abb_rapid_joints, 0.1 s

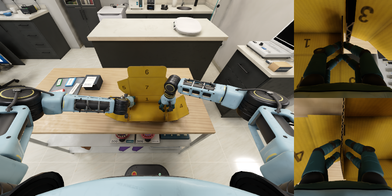R joints 74 34 -93 91 76 -78 -32, 481 -124 57, 0 1 -100, -1 100 1, 8, tips 19 -12 131, 19 13 131, -19 15 131, -19 -16 131. L joints 80 38 -113 111 22 -65 9, 534 118 77, 70 0 -72, 0 100 0, 0, tips 18 5 130, 19 -7 130, -19 -6 131, -19 4 130. Torso joints 748. Base. Head 0 52. Camera 128 0 620, 61 0 -79, 0 -100 0
T_ROB_R: MoveAbsJ [73.9,33.9,-93.1,91.3,76.2,-77.9,-31.6], vmax, fine, tool0;
T_ROB_R: g_MoveTo 8.2;
T_ROB_R: Set_thumb [18.6,-11.7,131.0];
T_ROB_R: Set_index [18.6,12.7,131.1];
T_ROB_R: Set_middle [-18.6,14.8,130.8];
T_ROB_R: Set_ring [-18.6,-15.5,130.8];
T_ROB_L: MoveAbsJ [80.3,37.8,-112.9,110.9,22.4,-65.5,9.4], vmax, fine, tool0;
T_ROB_L: g_MoveTo 0.0;
T_ROB_L: Set_thumb [18.4,5.4,129.8];
T_ROB_L: Set_index [18.6,-7.0,130.3];
T_ROB_L: Set_middle [-18.6,-5.8,130.5];
T_ROB_L: Set_ring [-18.6,3.8,130.4];
Set_torso [747.6];
Set_base [0.0,0.0,0.0];
Set_head [-0.1,52.1];

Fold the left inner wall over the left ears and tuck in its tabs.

T_ROB_R: MoveAbsJ [73.4,33.7,-93.3,90.8,75.8,-77.4,-31.8], vmax, fine, tool0;
T_ROB_R: g_MoveTo 0.0;
T_ROB_R: Set_thumb [18.6,-6.8,131.0];
T_ROB_R: Set_index [18.6,7.7,131.1];
T_ROB_R: Set_middle [-18.6,10.8,130.8];
T_ROB_R: Set_ring [-18.6,-11.5,130.8];
T_ROB_L: MoveAbsJ [80.1,37.6,-112.9,110.6,22.6,-65.2,9.3], vmax, fine, tool0;
T_ROB_L: Set_thumb [19.2,-13.6,118.7];
T_ROB_L: Set_index [18.6,24.9,108.4];
T_ROB_L: Set_middle [-18.6,24.7,108.9];
T_ROB_L: Set_ring [-18.6,-27.0,107.8];
